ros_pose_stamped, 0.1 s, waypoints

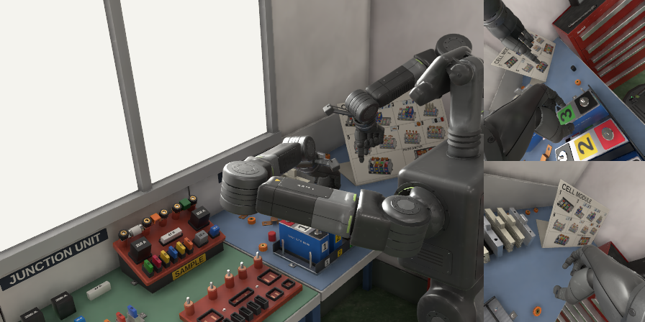R 409 -229 1051, 0 1 -100, 35 -94 -1, 25, tips 15 19 124, 15 74 125, 6 44 74, -10 40 66, -22 39 59. L 392 -26 986, -1 0 -100, 0 100 0, 20, tips 15 -23 124, 15 -71 125, 6 -44 63, -10 -43 56, -22 -41 51. Base. Camera -412 1020 1724, 68 -61 -41, -69 -72 -8
right_pose: {position: {x: 0.4092, y: -0.2294, z: 1.0510}, orientation: {x: -0.984, y: -0.175, z: 0.001, w: 0.005}}
right_gripper: {position: 0.0246}
right_thumb: {thumb_x: 0.0153, thumb_y: 0.0192, thumb_z: 0.1243}
right_index: {index_x: 0.0153, index_y: 0.0742, index_z: 0.1253}
right_middle: {middle_x: 0.0062, middle_y: 0.0435, middle_z: 0.0740}
right_ring: {ring_x: -0.0101, ring_y: 0.0402, ring_z: 0.0660}
right_little: {little_x: -0.0215, little_y: 0.0393, little_z: 0.0591}
left_pose: {position: {x: 0.3916, y: -0.0265, z: 0.9856}, orientation: {x: 0.002, y: -1.000, z: 0.000, w: 0.003}}
left_gripper: {position: 0.0196}
left_thumb: {thumb_x: 0.0149, thumb_y: -0.0232, thumb_z: 0.1241}
left_index: {index_x: 0.0147, index_y: -0.0711, index_z: 0.1253}
left_middle: {middle_x: 0.0064, middle_y: -0.0445, middle_z: 0.0628}
left_ring: {ring_x: -0.0105, ring_y: -0.0425, ring_z: 0.0561}
left_little: {little_x: -0.0218, little_y: -0.0413, little_z: 0.0511}
base: {forward: 0.0000, left: 0.0000, turn_left: 0.000}

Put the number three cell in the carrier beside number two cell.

right_pose: {position: {x: 0.4088, y: -0.2293, z: 1.0510}, orientation: {x: -0.985, y: -0.174, z: 0.002, w: 0.002}}
right_gripper: {position: 0.0250}
right_thumb: {thumb_x: 0.0151, thumb_y: 0.0193, thumb_z: 0.1239}
right_index: {index_x: 0.0148, index_y: 0.0734, index_z: 0.1255}
right_middle: {middle_x: 0.0062, middle_y: 0.0436, middle_z: 0.0741}
right_ring: {ring_x: -0.0102, ring_y: 0.0399, ring_z: 0.0654}
right_little: {little_x: -0.0213, little_y: 0.0394, little_z: 0.0591}
left_pose: {position: {x: 0.3915, y: -0.0261, z: 0.9842}, orientation: {x: 0.003, y: -1.000, z: 0.000, w: 0.003}}
left_gripper: {position: 0.0043}
left_thumb: {thumb_x: 0.0199, thumb_y: -0.0660, thumb_z: 0.1050}
left_index: {index_x: 0.0227, index_y: -0.0264, index_z: 0.1042}
left_ring: {ring_x: -0.0107, ring_y: -0.0428, ring_z: 0.0558}
left_little: {little_x: -0.0211, little_y: -0.0405, little_z: 0.0518}
base: {forward: -0.0004, left: 0.0001, turn_left: 0.000}
